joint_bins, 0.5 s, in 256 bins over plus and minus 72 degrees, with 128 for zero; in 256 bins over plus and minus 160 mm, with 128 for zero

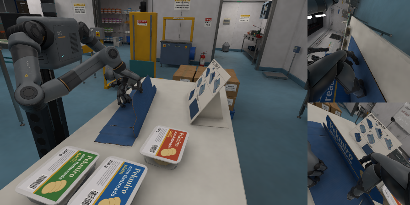R joints 20 42 -34 130 29 -81 33, 500 -105 140, 0 -1 -100, 91 42 -1, 60, tips 17 -6 124, 28 97 125, 6 44 75, -13 41 67. L joints 19 51 -64 122 24 -30 -26, 442 11 8, 55 -13 -82, 9 99 -10, 30, tips 17 -15 108, 27 -78 109, 6 -44 75, -13 -40 67. Torso joints 714. Base. Camera 716 -943 476, -11 90 -42, 99 13 3

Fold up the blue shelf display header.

104 137 123 143 118 143 120 125 128 128 128 128 128 127 128 128 128 128 128 128 128 128 128 128 128 128 128 73 125 121 125 128 132 127 128 128 126 128 128 127 128 128 128 128
